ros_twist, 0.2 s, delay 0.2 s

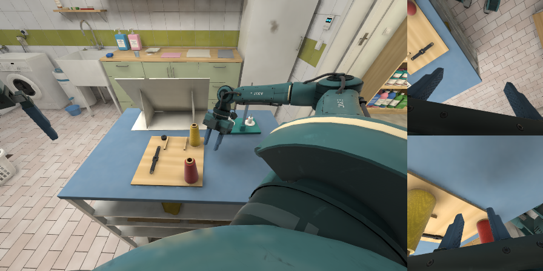R 376 -376 75, -7 44 -89, -99 -14 1, 42. L 460 69 318, 0 0 -100, 0 100 0, 110. Base. Head -44 42. Camera 90 -58 509, 54 -52 -67, -69 -72 0

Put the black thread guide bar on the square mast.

right_twist: {linear: {x: 0.173, y: 0.207, z: -0.035}, angular: {x: -0.51, y: -0.24, z: 0.88}}
right_gripper: {position: 0.042}
left_twist: {linear: {x: 0.000, y: 0.000, z: 0.000}, angular: {x: 0.00, y: 0.00, z: 0.00}}
left_gripper: {position: 0.110}
cmd_vel: {linear: {x: 0.000, y: 0.000}, angular: {z: 0.00}}
head: {pan: 0.00, tilt: 0.00}
